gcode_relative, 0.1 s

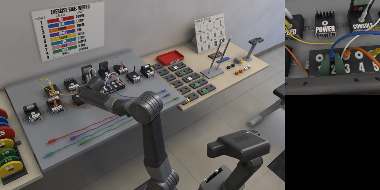R 705 86 55, 66 -1 -75, -1 -100 1, 10. Base. Camera -215 483 974, 54 -50 -68, -60 -79 12

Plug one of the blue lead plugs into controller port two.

G91 G1 X0.5 Y0.0 Z2.6 A0.0 B0.0 C0.0 S0.4
